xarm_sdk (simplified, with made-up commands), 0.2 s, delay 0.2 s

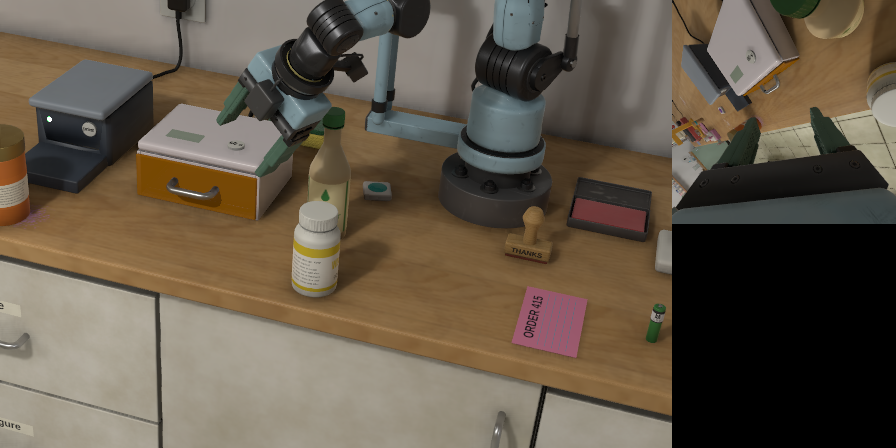R 272 -276 164, -18 -52 -84, 34 77 -55, 71. Camera 1381 139 760, -83 -22 -51, -30 95 7
arm.set_servo_cartesian([272.1, -275.9, 164.2, -146.8, 1.8, 157.5])
arm.set_gripper_position(640)

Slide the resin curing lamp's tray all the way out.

arm.set_servo_cartesian([266.3, -316.8, 139.6, -158.9, 16.7, 123.4])
